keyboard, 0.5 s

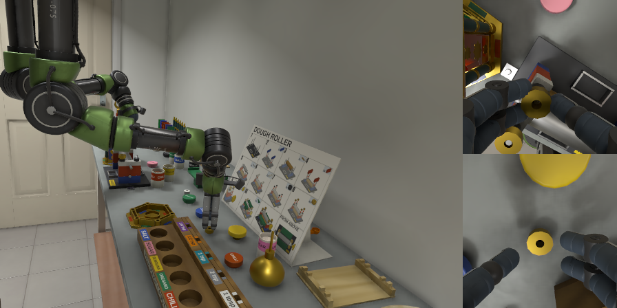R -19 415 815, 0 100 0, 4 0 -100, 34, tips 0 -26 146, 12 25 147, -12 25 146. L -376 332 1262, 4 100 8, 79 2 -61, 14, tips 0 16 145, 12 -15 147, -12 -16 146. Base. Camera 456, 3 26 96, 100 -10 0

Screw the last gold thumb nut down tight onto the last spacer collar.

R> d1 f16 w2 q1 x1 thumb 0 2 1 index 0 -1 0 middle 0 -1 1 L> a17 r6 s8 i2 q9 j14 z3 thumb 0 14 4 index 0 -12 4 middle 0 -12 4
